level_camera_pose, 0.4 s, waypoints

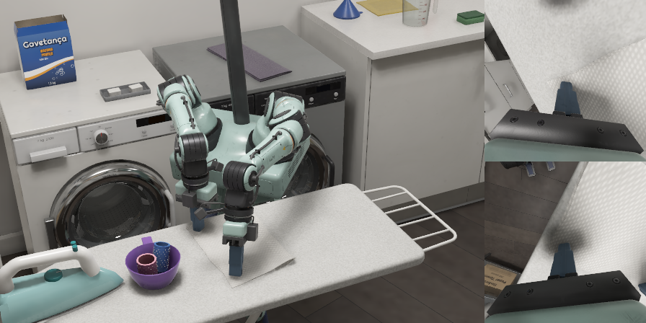R -145 1107 1630, 0 100 -2, 90 -1 -43, 0. L -49 1105 1436, -7 94 -33, 21 33 92, 0. Camera 2002, -1 49 87, 100 3 0
R464777658500600498590499457000 L488776609493594467521533592000

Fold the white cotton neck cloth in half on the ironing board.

R465777660500600499590500457000
